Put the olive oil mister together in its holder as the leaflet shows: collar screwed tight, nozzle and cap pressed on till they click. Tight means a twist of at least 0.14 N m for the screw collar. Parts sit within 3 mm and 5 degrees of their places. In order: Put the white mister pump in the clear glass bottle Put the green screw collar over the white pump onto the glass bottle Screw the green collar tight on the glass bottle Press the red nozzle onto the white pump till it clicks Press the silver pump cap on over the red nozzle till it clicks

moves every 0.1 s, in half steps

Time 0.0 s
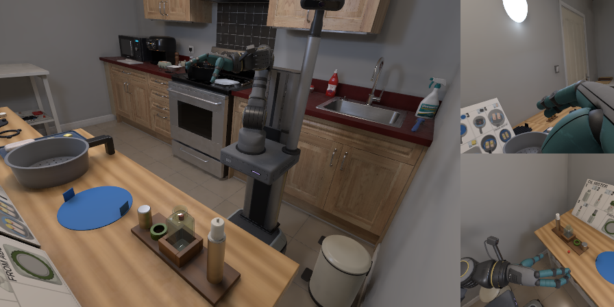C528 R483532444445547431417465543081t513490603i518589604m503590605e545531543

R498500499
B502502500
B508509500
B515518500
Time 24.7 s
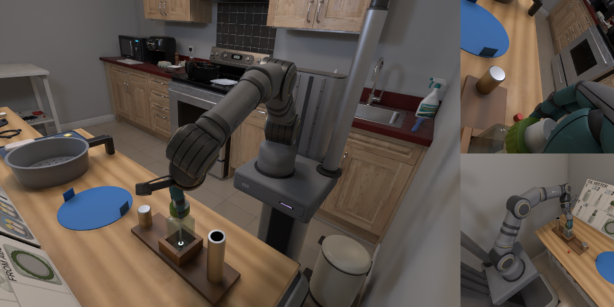C528 R481589352500600500477500597036t512516604i518564605m504565605e531525393

R499502502502586499500t503519496
R499502502500552500500
R498502501500524500500
hold
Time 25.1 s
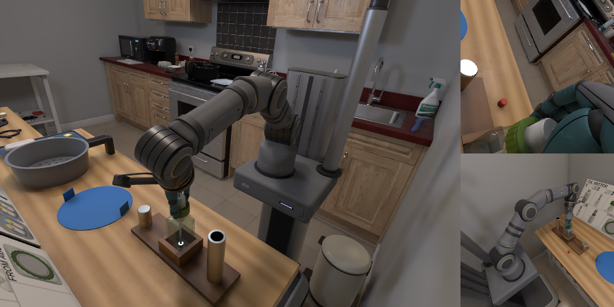C528 R481589352500600500507500600036t513516604i518564605m504565605e526533389

Rt502520495i499488498m500492498
hold
Rt501514497i499491499m500494499
Rt500504500i500497500m500498500
Rt500499500i500501500m500501500
Rt500498500i500501500m500501500
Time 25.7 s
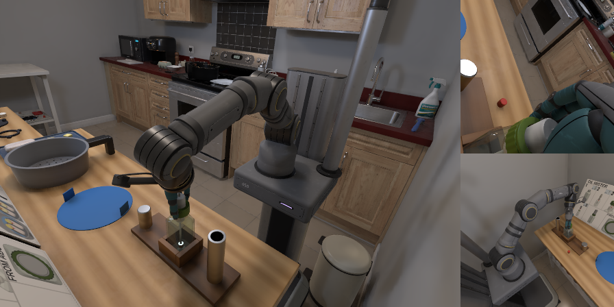C528 R481589352500600500508500600039t512514604i518566605m503566605e526533389

Rt500498500i500502500m500502500
Rt500498500i500502500m500503500
Rt500494500i500505500m500506500
Rm500505500
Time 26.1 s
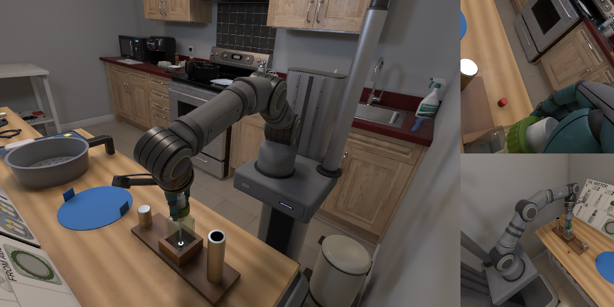C528 R481589352500600500508500600046t512511604i518569605m503570605e526533389

Ri500503500m500502500
hold
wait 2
R499500502500494500500
R499500502500472500500
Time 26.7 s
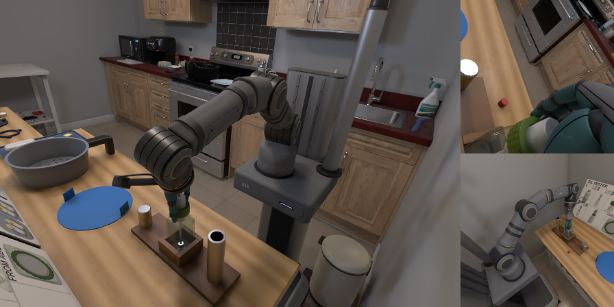C528 R480589352500600500506500600051t512508604i518571605m503571605e526533389

R500498500500442500500
R500498500500410500500
R500498500500388500500
R502498499500376500500
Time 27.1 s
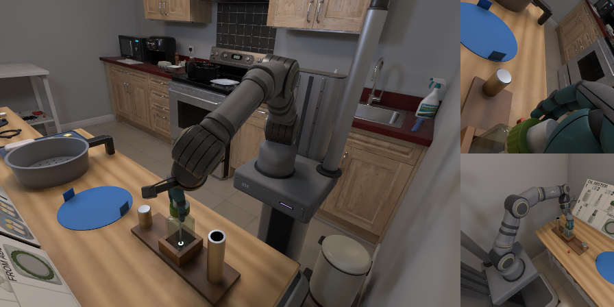C528 R480589352500600500451500587051t512508604i518571605m503571605e532524394

R501498498500372500500
R501498498500372500500
R502498499500372500500
R502498501498372501500
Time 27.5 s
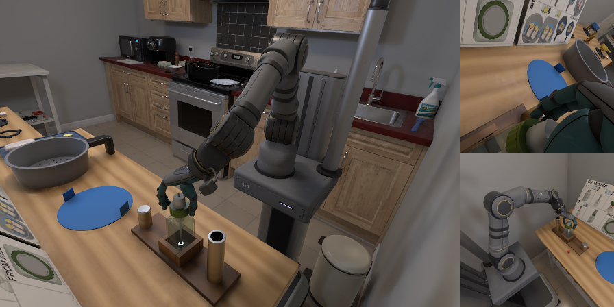C528 R481589351500600501406500534051t512508604i518571605m503571605e540512409

R502498501498374499500
R502500501498384499500
R501500502499394498500
R501500502500406500500
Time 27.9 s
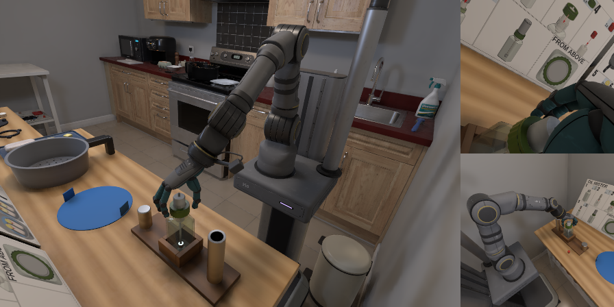C528 R482589352501600501412501453051t512508604i518571605m503571605e543507422

R498498501498418501500
R496498501498426499500
R494498502498430499500e477502515
R496498501499424498500
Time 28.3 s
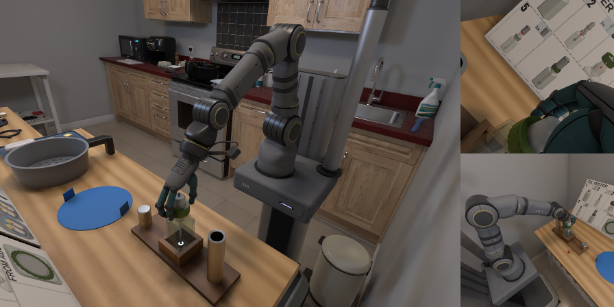C528 R482589352500600501443501418051t512508604i518571605m503571605e542506426

R496498501498416499500
R499496498498406499500
R498496499498394499500
R498498499498382499500e407534495
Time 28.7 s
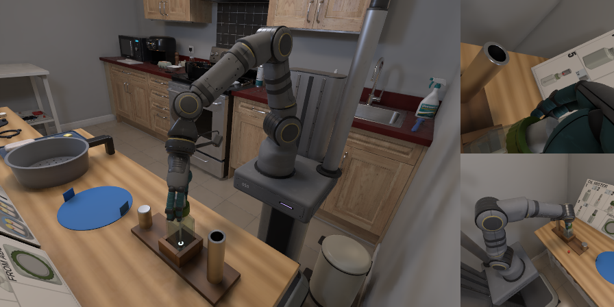C528 R482589352499600501500501400051t512508604i518571605m503571605e533508427

R498498501497374497500
R496498501499372496500
R497498503499370498500
R497502503501374498500
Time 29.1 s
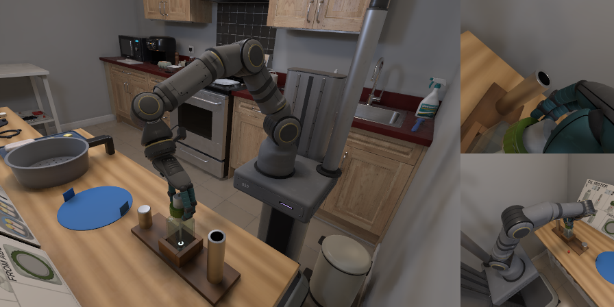C528 R482589352499600500565500424051t512508604i518571605m503571605e515518423

R497502503501390498500
R497502503502412499500
R499500502502446499500
hold
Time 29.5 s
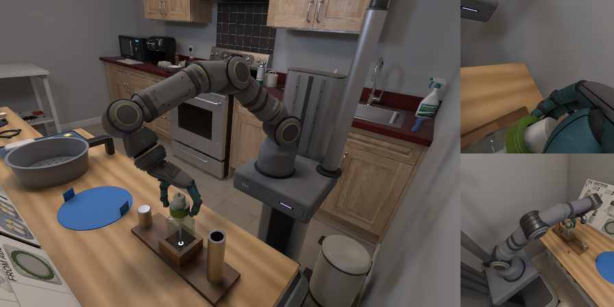C528 R481589352500600500597500474051t512508604i518571605m503571605e506529415

hold
R498500501
hold
hold
Rt500504500i500497500m500497500
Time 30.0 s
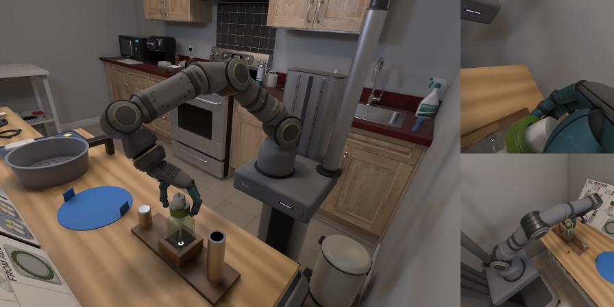C528 R481589353500600500597500475051t512508604i518571605m503571605e505530414

Rt500506500i500495500m500495500
hold
Rt500505500i500495500m500495500
Rt500504500i500495500m500495500
